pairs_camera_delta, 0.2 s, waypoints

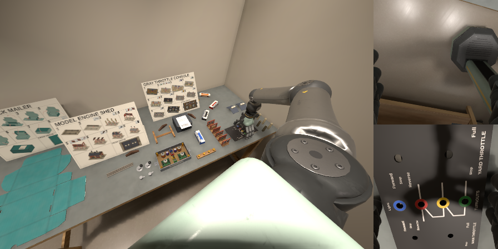R 408 39 922, 2 66 75, 44 67 -60, 126, tips 0 -76 144, 23 72 146, 0 71 146, -23 71 147. L -548 336 181, 0 66 75, 82 -43 37, 126, tips 0 76 145, 23 -74 147, 0 -74 147, -23 -74 147. Base. Head -34 49. Camera 742, 0 -66 -75

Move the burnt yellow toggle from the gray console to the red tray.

R: position x=+0 y=+0 z=+0 thumb thumb_x=+0 thumb_y=-1 thumb_z=+1 index index_x=+0 index_y=+2 index_z=+0 middle middle_x=+0 middle_y=+2 middle_z=+0 ring ring_x=+0 ring_y=+2 ring_z=+0 | L: rotation rx=+0.1 ry=+0.0 rz=+0.0 | base forward=+0 left=+0 turn_left=+0.0
